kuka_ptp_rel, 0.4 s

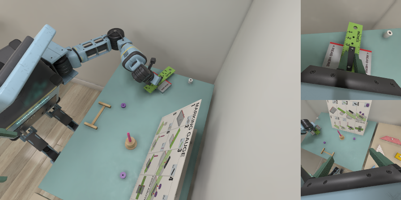R joints 145 39 -47 106 -76 103 34, 433 -144 381, 46 45 -76, 69 -72 0, 110. L joints 121 75 -86 108 -128 107 109, 491 552 41, 11 64 -76, 99 -16 1, 19. Torso joints 310. Base. Camera 831 -50 862, -30 46 -84, 84 55 0

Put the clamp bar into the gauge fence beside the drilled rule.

L: PTP_REL {A1 0.14, A2 -0.15, A3 0.16, A4 -0.32, A5 0.44, A6 0.28, A7 -0.43}
L: GRIP(32.7)
